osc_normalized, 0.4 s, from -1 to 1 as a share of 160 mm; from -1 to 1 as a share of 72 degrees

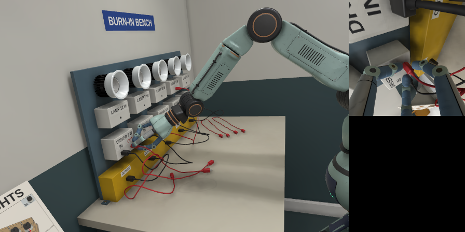R 696 179 962, 78 39 -49, -62 51 -60, 23, tips 0 -18 145, 19 9 147, -18 9 146. Base. Camera 180 926 1298, 41 -87 -27, -91 -39 -13

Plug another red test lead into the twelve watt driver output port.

[-0.218, -0.068, 0.078, 0.000, 0.009, -0.008, 0.61, 0.000, 0.006, 0.000, 0.003, 0.009, 0.000, 0.000, 0.000, 0.000, 0.000, 0.000, 0.000]
